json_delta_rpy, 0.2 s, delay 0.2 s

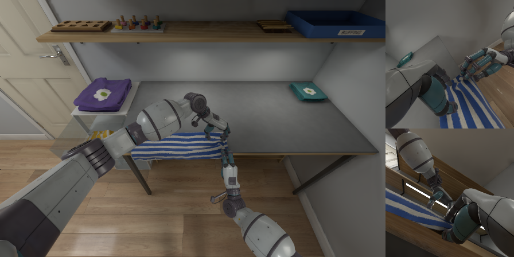R 589 -164 806, 100 5 -7, 7 0 100, 28, tips 21 24 154, 29 70 155, 6 73 155. L 670 -124 841, -1 0 -100, 1 100 0, 50, tips 21 -23 153, 30 -93 155, 6 -93 154. Base. Head 0 49. Camera 164 0 1492, 66 0 -75, 0 -100 0

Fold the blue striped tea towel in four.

{"right": {"position": {"x": 0.1, "y": -0.1, "z": 0.7}, "grip": 0.06, "index": {"index_x": 1.0, "index_y": -1.5, "index_z": -0.3}, "middle": {"middle_x": 0.0, "middle_y": -2.0, "middle_z": 0.2}}}
